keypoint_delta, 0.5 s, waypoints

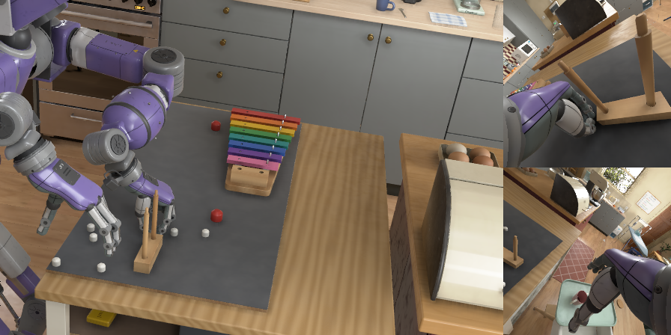R -202 670 950, 0 100 0, 99 0 -14, 96, tips 15 -12 123, 21 106 124, 4 106 125, -13 107 122. L -109 862 1268, 0 100 0, -96 0 -27, 9, tips 15 -32 125, 24 -56 126, 6 -57 126, -10 -40 66. Base. Camera 1767, 6 48 88, 99 -12 0

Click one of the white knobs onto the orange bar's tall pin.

R500500500 L503475508509501502491501497t501488495i499506497m499506497r500500496 B500500500
